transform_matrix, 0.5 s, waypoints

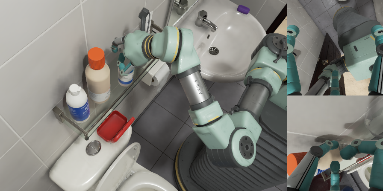R 341 -593 1299, 0 -72 -70, -26 67 -69, 9, tips 0 0 146, 16 9 109, -17 10 108. L 307 87 1505, 0 0 -100, 0 -100 0, 142, tips 0 82 147, 71 -41 147, -71 -41 147. Camera 726 -290 1955, -42 -20 -88, -59 80 10
right matrix: -0.965 -0.262 0.000 0.341 -0.182 0.673 -0.717 -0.593 0.187 -0.692 -0.697 1.299; gripper: 0.009; thumb: 0.000 0.000 0.146; index: 0.016 0.009 0.109; middle: -0.017 0.010 0.108
left matrix: 1.000 0.001 -0.002 0.307 0.001 -1.000 0.000 0.087 -0.002 0.000 -1.000 1.505; gripper: 0.142; thumb: 0.000 0.082 0.147; index: 0.071 -0.041 0.147; middle: -0.071 -0.041 0.147

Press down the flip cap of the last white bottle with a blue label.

right matrix: -0.965 -0.261 0.001 0.322 -0.183 0.673 -0.717 -0.573 0.187 -0.692 -0.697 1.303; gripper: 0.010; thumb: 0.000 0.001 0.146; middle: -0.017 0.010 0.109
left matrix: 1.000 0.000 -0.001 0.307 0.000 -1.000 0.000 0.088 -0.001 0.000 -1.000 1.505
